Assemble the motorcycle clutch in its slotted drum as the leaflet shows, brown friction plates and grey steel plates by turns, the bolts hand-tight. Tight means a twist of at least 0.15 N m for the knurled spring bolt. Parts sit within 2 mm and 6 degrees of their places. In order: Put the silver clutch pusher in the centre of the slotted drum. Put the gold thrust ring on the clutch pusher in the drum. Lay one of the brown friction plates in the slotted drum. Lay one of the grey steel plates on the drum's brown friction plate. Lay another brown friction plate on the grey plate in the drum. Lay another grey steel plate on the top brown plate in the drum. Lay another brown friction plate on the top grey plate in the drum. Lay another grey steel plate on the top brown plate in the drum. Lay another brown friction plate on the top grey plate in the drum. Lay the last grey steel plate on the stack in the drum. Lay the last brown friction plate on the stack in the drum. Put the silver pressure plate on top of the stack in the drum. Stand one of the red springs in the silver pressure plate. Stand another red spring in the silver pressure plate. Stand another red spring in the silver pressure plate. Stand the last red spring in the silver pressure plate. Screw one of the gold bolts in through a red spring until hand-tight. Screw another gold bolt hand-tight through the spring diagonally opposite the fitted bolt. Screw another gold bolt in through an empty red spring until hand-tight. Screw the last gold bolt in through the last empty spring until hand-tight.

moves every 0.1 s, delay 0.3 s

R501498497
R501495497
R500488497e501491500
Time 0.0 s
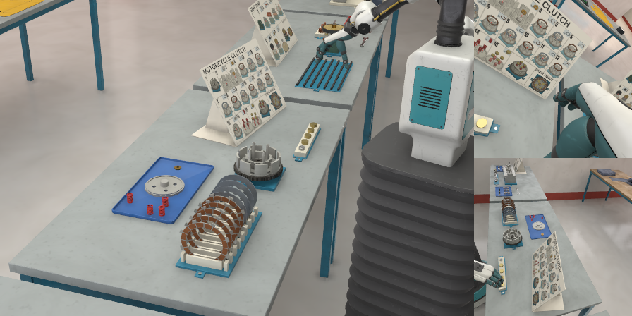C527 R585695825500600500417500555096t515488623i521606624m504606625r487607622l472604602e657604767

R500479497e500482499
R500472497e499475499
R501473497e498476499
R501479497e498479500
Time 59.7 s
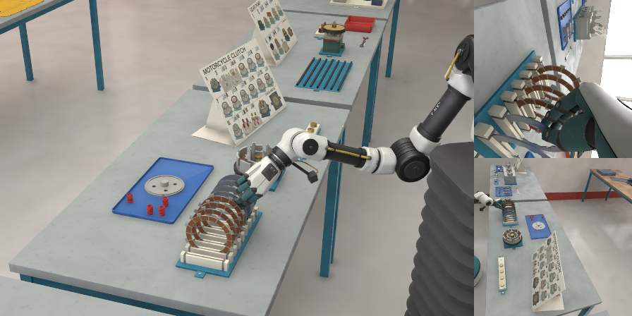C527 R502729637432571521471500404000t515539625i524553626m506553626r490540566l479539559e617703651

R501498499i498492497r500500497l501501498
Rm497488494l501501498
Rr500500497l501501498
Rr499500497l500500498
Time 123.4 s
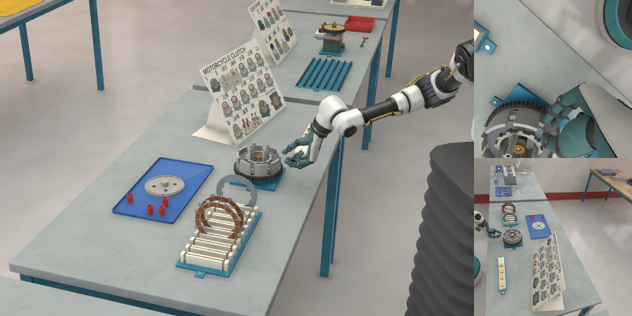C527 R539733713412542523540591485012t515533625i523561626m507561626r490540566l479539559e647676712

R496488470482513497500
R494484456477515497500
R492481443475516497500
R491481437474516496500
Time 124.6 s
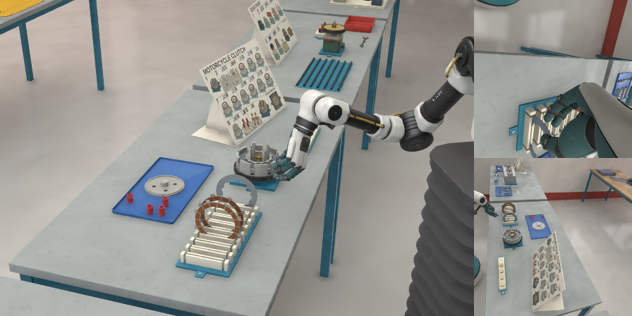C527 R527721663433571524520547414016t515532625i523563626m507563626r490540566l479539559e627697684

R458490445485519492500
R458490447484520493500
R462492453484520494500
R468493462484518494500
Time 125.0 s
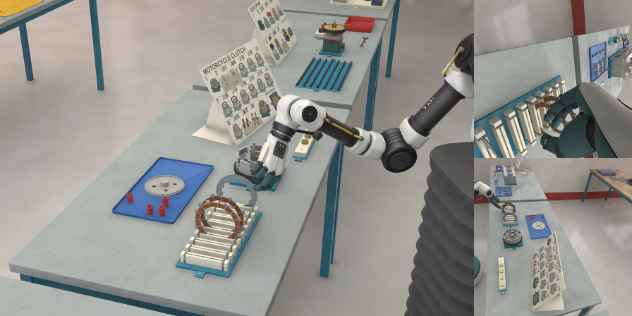C527 R512717640447582522501526404016t515532625i523563626m507563626r490540566l479539559e609698656

R479496476487514496500
R488498488490511498500
R496500496494506499500
hold
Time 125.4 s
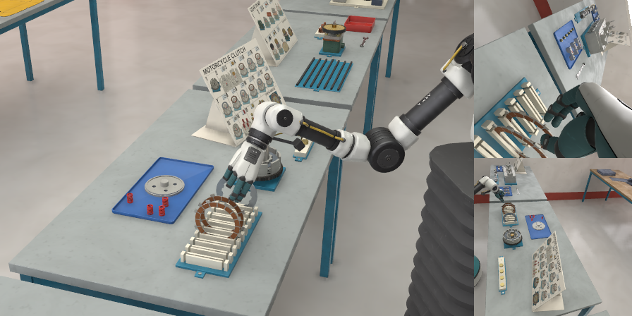C527 R498715622461591515478507403016t515532625i523563626m507563626r490540566l479539559e596690640

hold
hold
hold
hold
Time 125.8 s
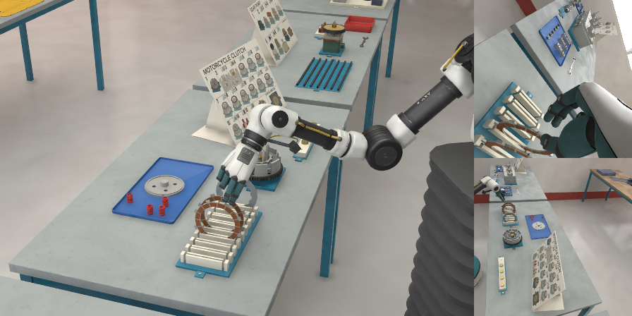C527 R496715620464593511471500404016t515532625i523563626m507563626r490540566l479539559e594688639

R502498500
R503498500
hold
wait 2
R496508501
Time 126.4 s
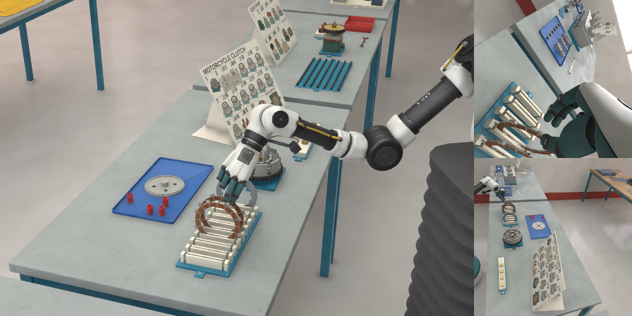C527 R496715621464592511471500404016t515532625i523563626m507563626r490540566l479539559e594688639

R491517502500501501500
R490521503
R492518502
R496510501
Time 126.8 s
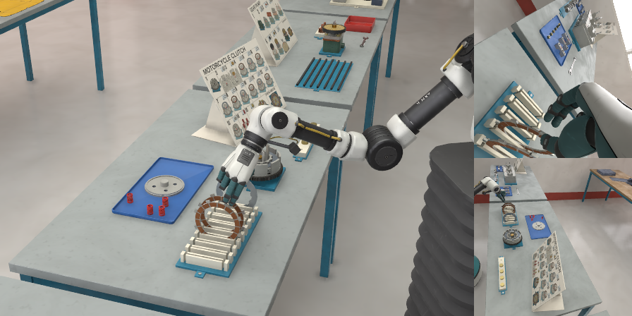C527 R495717621464592511471500404016t515532625i523563626m507563626r490540566l479539559e594688639

hold
hold
hold
hold
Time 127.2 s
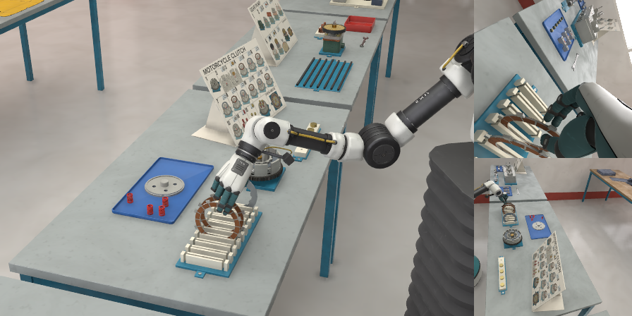C527 R492724622463592511470500404016t515532625i523563626m507563626r490540566l479539559e592687640

Rt500506500i500493500m500494500
hold
Rt500506499i500493499m500493499
Rt500506499i500493499m500493499
Rt500505500i500494500m500494500
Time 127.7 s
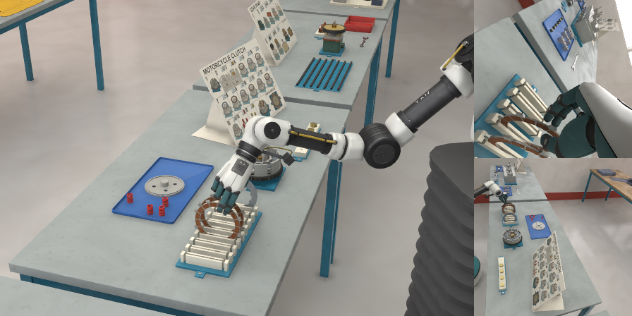C527 R492724622463592511470500404014t515532625i523562626m507562626r490540566l479539559e593687640

Rt500499500i500498500m499499500
Rt501506497i499498498m499498498r500500499l500500499
Rt502513494i498495496m499496496r500500497l500500498
Rt502518493i498494496m499493496l501500497
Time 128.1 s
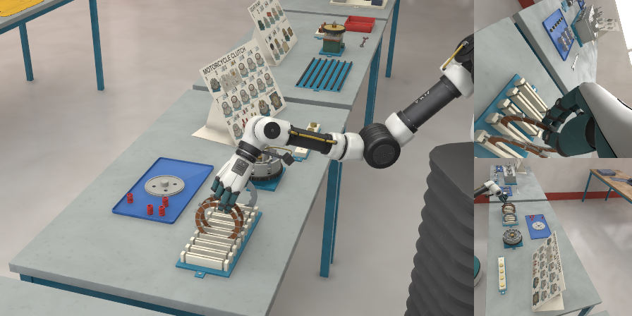C527 R492724622463592511470500405001t515538625i524554626m507554626r490540566l479539559e593687640

Rr500500497l501501497
Rt502515495i499492497r500500497
Rt502514495l501501498
Rr500500497l500500498
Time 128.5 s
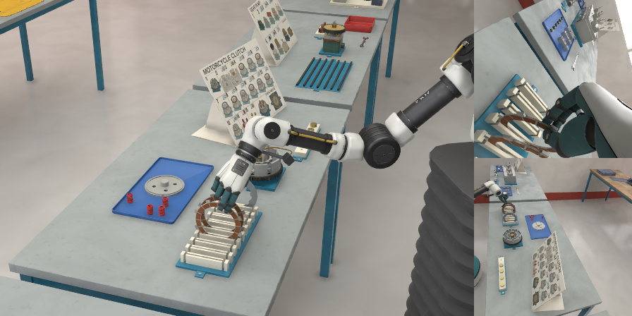C527 R492724622463592511470500404000t515539623i523554625m506553625r490540564l479539557e593687640

Rl500500498
hold
Rr500501497l500501498
R501491500
R501477500
R501463499
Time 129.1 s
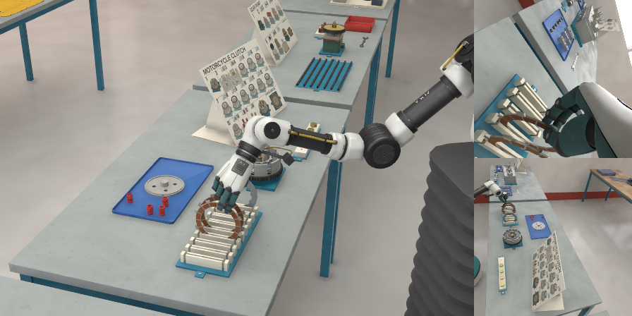C527 R492724622463592511470500404000t515540624i524553625m505553625r490540559l479540554e593687640

R501454499r500501499l500501499
R502449500501499500500
R501443501502499500500
R500439503503497501500r500501499
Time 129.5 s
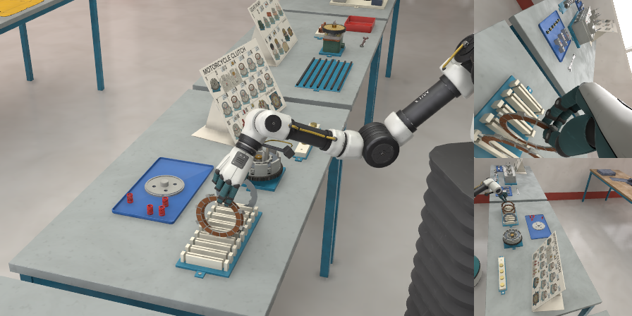C527 R492717622463592511470500404000t515540624i524553625m505554625r490541557l478541552e592686640

R500437506505495502500
R500444510507493503500
R499457513509491503500
R498475515511489504500
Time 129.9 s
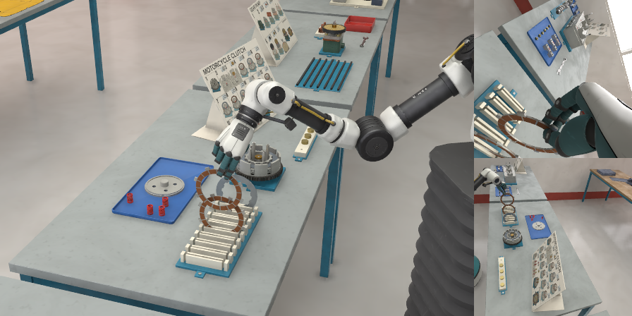C527 R492696623462592512472501404000t515540624i524553625m505554625r490542556l478542551e586680639

R498489518513487505500
R499501521514486506500
R501509524515486506500
R504514526515486506500
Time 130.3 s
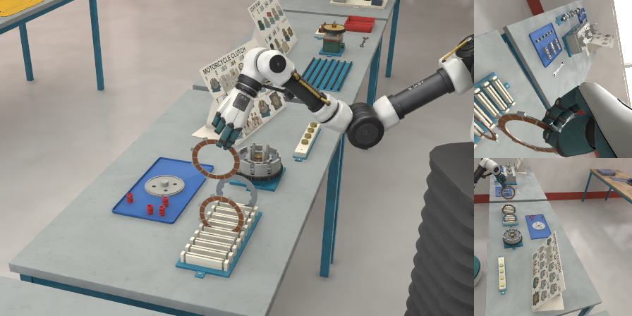C527 R490679628456588518483511402000t515540624i524553625m505554625r490543556l478542551e580672640

R508515530516486505500
R512516535516487505500
R517517538517487505500
R521518542517488505500
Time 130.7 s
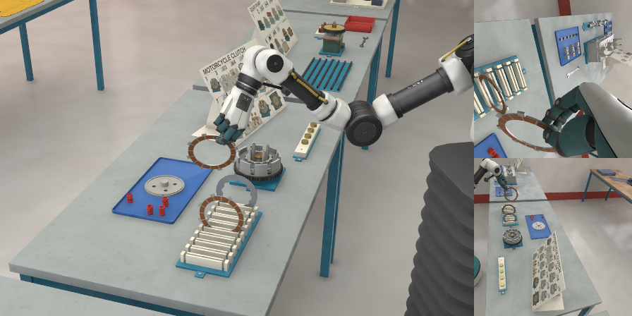C527 R490682637445580525500530405000t515540624i524553625m505554625r490543556l478542551e581673644

R525519545517488504500
R528520548517489504500
R529519549517490504500i497491497
R530518549517490503500
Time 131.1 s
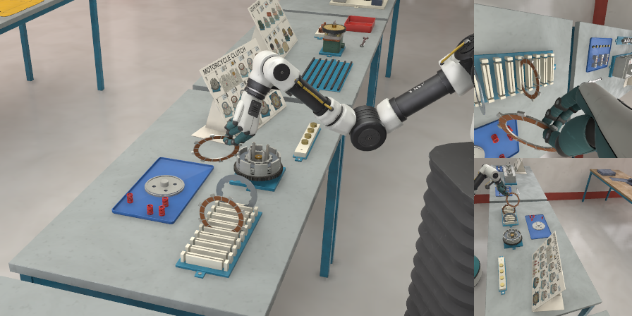C527 R495688653435569531514551415000t515540624i524553625m505554625r490543556l478542551e587680652

R532518549516491503500
R532519549516491503500
R533519549516491503500
R532519548516490504500
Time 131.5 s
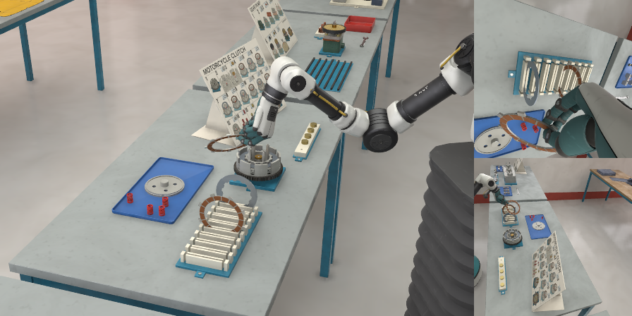C527 R505696673426558535522569431000t515540624i523553625m505553625r490543556l478542551e600689669

R533520549516490504500
R531521546517489504500
R529522543518489504500
R524522536517489504500
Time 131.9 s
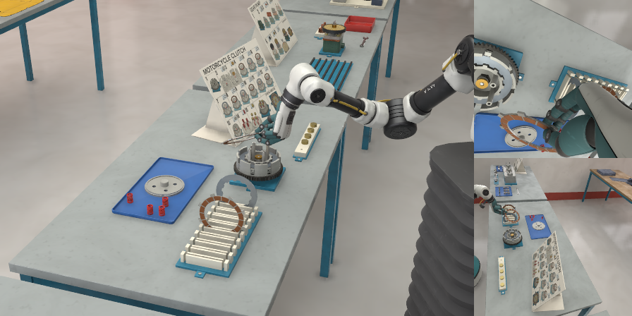C527 R517704693419546537526583451000t515540624i523553626m505553625r490543556l478542551e620688692

R519521529516489503500
R513517519513491503500
R507513510510493502500
R503508504506496501500
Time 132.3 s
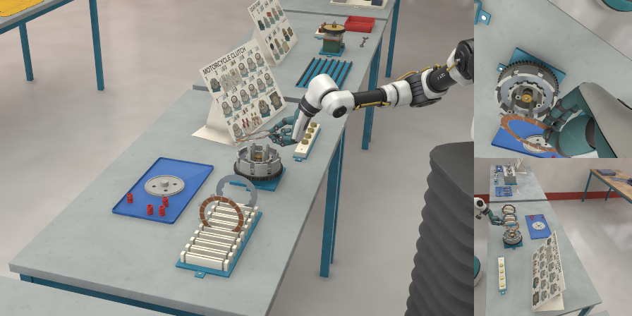C527 R528713710412533534526593476000t515540624i523553626m505553625r490543556l478542551e639673713

R501504501503498501500
hold
hold
hold
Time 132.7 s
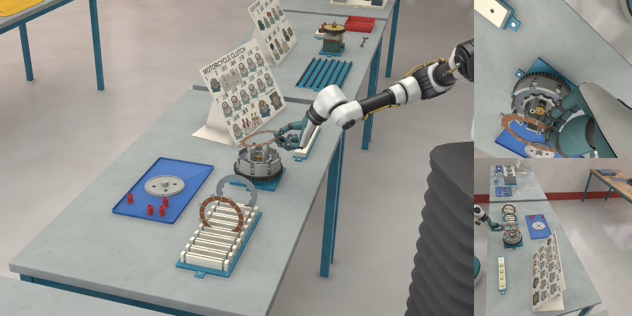C527 R531718715408526529525596492000t515540624i523553626m505553625r490543556l478542551e645670715

Rt501514495i499491496m500494498
R500498498
R499503499
R497512500500499499500
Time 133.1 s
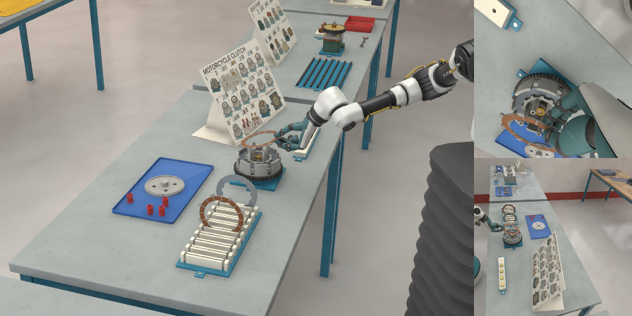C527 R531719716407525528524597493000t515540624i523553626m505553625r490543556l478542551e645671715

R496519500499499498500
R496520499499499497500
R498516499499500496500
R500511499499500495500
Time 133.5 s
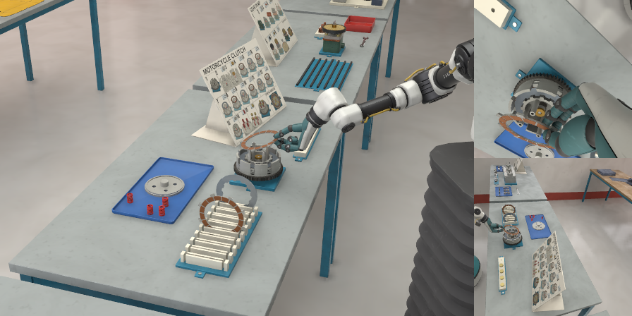C527 R531721716408526528525597493000t514539624i523552625m506553625r490543556l478542551e645674713

R501507499498500494500
R502504499497500492500
R502502498497500491500
R501501498497500492500
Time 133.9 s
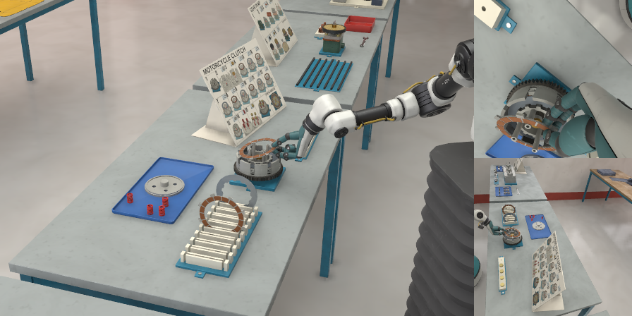C527 R530728716409531527530595491000t514539624i523552625m506554626r490543556l478542551e643681707

R501501498498500494500m500493496
hold
hold
hold
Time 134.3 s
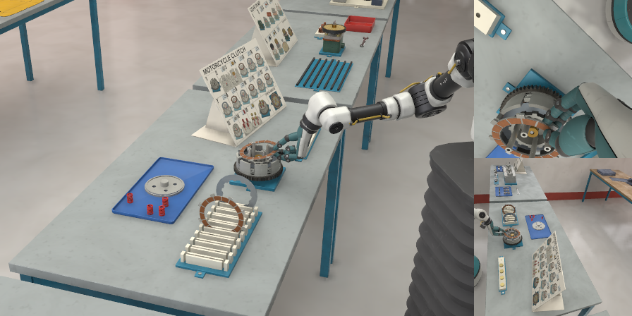C527 R531730716412541525539591488000t514540624i524552625m506553626r490543556l478542551e640681707

R499495500502500504500
R498491501503500509500
R498489501504500511500
R498489499503500509500
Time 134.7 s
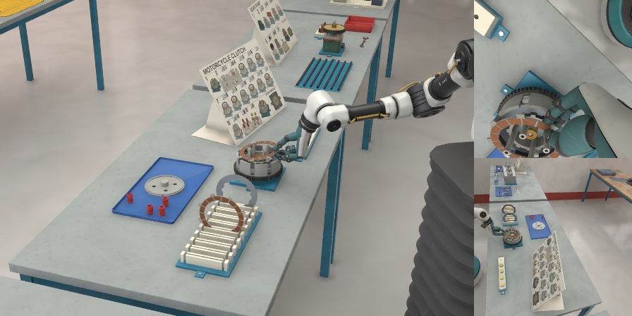C527 R531730715413543525542590487000t514540624i524552625m506553626r490543556l478542551e639681707

R499492498502500505500
hold
hold
R500499499500500501500
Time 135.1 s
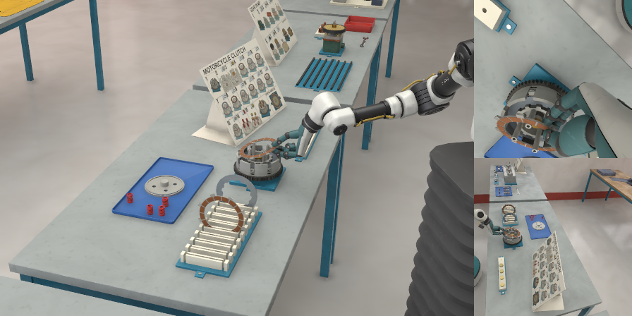C527 R530727716409532527530595491000t514539624i524552625m506554625r490543556l478542551e643680708

R500499499
hold
hold
hold
hold
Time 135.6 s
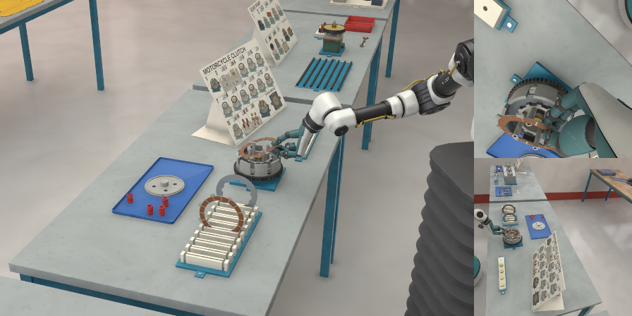C527 R530726716408530527529595491000t514539624i524552625m506554625r490543556l478542551e643680709

R499498498t503514494
hold
hold
R500499499
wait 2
R501504500497498500500
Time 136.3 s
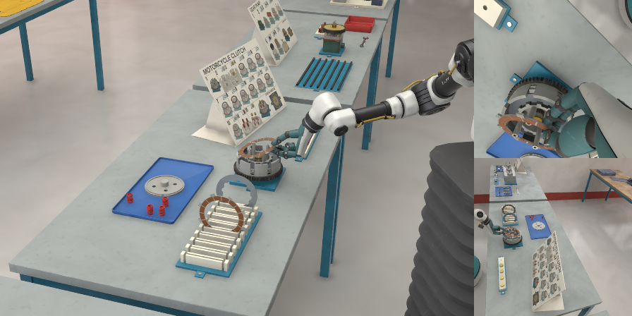C527 R529726716408530527529595491000t515539623i524552625m506553625r490543556l478542551e643680708

R501509500493496500500
R502509500494496496500
R502505500497497492500
R502502499499498490500
R502501498499499491500
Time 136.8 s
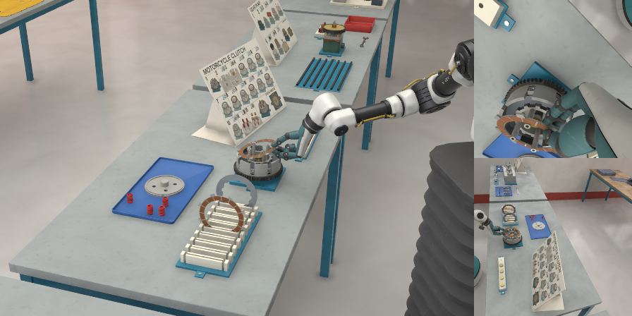C527 R530728716408531523529595488000t515539623i524552625m506553625r490543556l478542551e644678710

R502501498499500494500
hold
hold
R523508492t502512496i498494497m500497498
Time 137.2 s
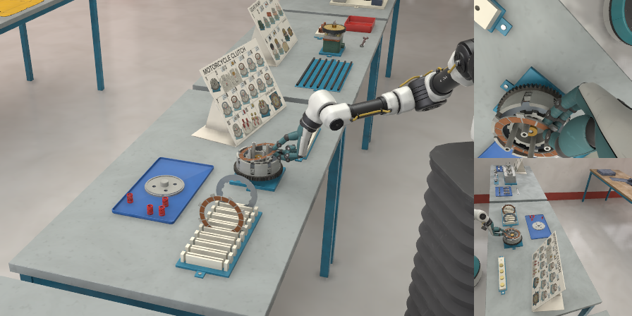C527 R530730716411542519540591486000t515539623i524552625m506553625r490543556l478542551e641678710

R541514486t501504499i499498499m500499499
R538512486t500499500i500501500m500501500
R517502492t499490501i501510501m500510501r500499502l500499501
Ri501510501m500510501r500497503l501497503
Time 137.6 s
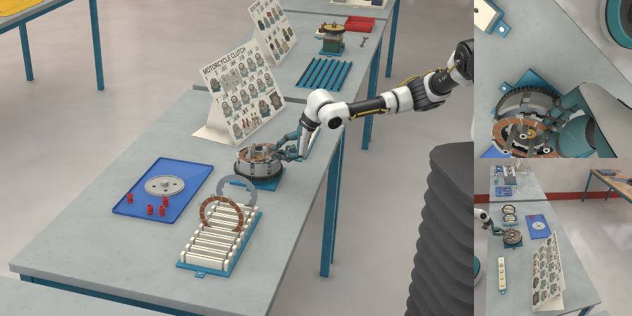C527 R532731715412544519541590486000t515538624i523552625m506552625r490543556l478542551e641677711

Rt500494501r500498506l501498505
Ri500504500r500499504
Rm500501500r500500503l500500502
R500498499499500500500t500499500i500501500m500501500r500500502l500500502
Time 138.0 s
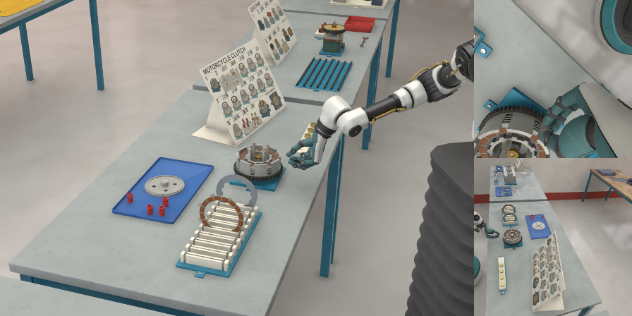C527 R542735712412544519541590485009t515534624i524558625m506559625r490541558l478540552e648672715

R500495497495504500500r500500502
R499491494490508499500r500500502
R495487488484513499500r500500502l500500502
R490484481480516500500r500500502
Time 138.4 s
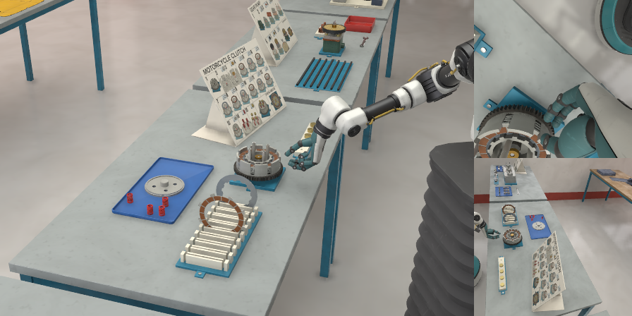C527 R542735712412544519542590485015t515532624i524562625m506562625r490540562l478539556e648671715

R486484470477518500500r500500502
R483485462476519500500l501500501
R479486454475519500500
R476486449475519500500
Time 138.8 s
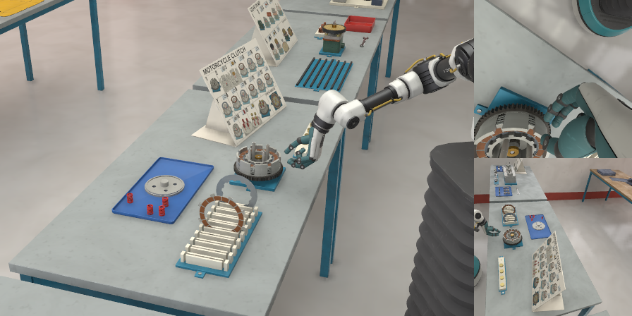C527 R540731708416549524538584462016t515531624i524562625m506562625r490540565l478539558e645666718

R474486447476519500500
R473487448476519499500
R472487449476519499500
R472487450476520498500
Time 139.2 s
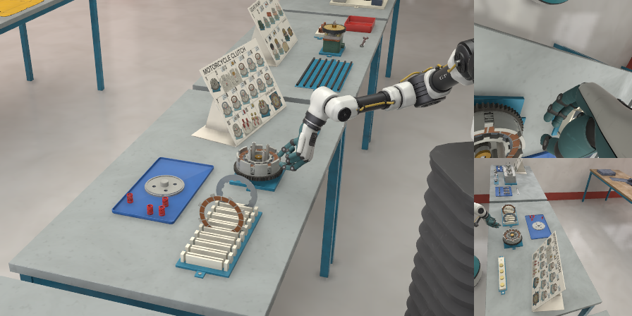C527 R533726692423557527524566428016t515531624i524562625m506562625r490540566l479539559e639678710

R474488455477520498500
R476490462477520498500
R482493473478518498500
R487496482480516499500
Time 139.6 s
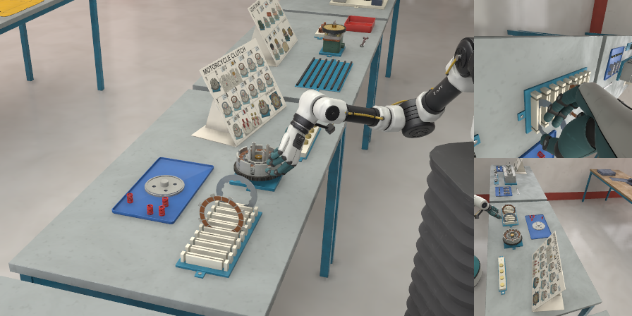C527 R522722672431568526502538408016t515531624i524562625m506562625r490540566l479539559e629692691

R493498491485513499500
R496499496489509500500
R499499498494505500500
hold
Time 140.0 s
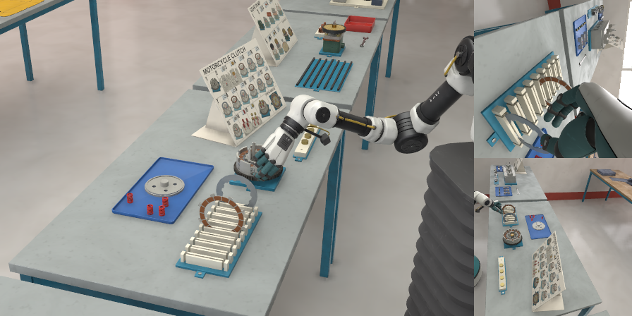C527 R515720660440577521479510403016t515531624i524562625m506562625r490540566l479539559e623697681

hold
hold
R493507502
R487514504501499501500
